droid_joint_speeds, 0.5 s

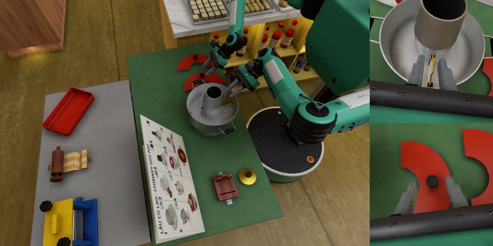R joints 88 68 -119 128 -158 59 91, 539 -327 64, 67 -4 -75, -6 -100 0, 50. L joints 95 5 -105 114 -135 97 118, 534 -64 181, 74 8 -66, 10 -99 -1, 24. Torso joints 632. Base. Camera 901 444 970, -14 -47 -87, -95 32 -2

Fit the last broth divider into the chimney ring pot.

[0.00, 0.00, 0.00, 0.00, 0.00, -0.01, 0.00, 0.55, 0.08, 0.57, 0.10, 0.14, 0.29, -0.37, -0.48, 0.73, -0.001, 0.000, 0.000, 0.000]
